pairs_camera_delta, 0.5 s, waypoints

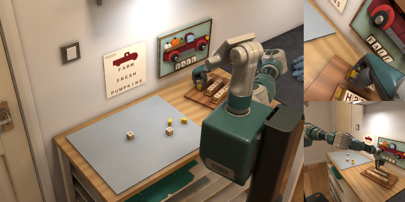R 249 -84 2070, 4 81 59, -78 -34 52, 12, tips 15 27 124, 15 63 125, 7 45 63, -10 43 56, -22 41 51. Base. Camera 1220, 0 -80 -60

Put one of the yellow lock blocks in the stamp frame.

position x=+1 y=+3 z=+1 rotation rx=+1.0 ry=-0.9 rz=+1.2 grip=+2 thumb thumb_x=+0 thumb_y=-2 thumb_z=+0 index index_x=+0 index_y=+1 index_z=+0 middle middle_x=+0 middle_y=-1 middle_z=+1 ring ring_x=+0 ring_y=+0 ring_z=+0 little little_x=+0 little_y=+0 little_z=+0 | base forward=+0 left=-1 turn_left=+0.0
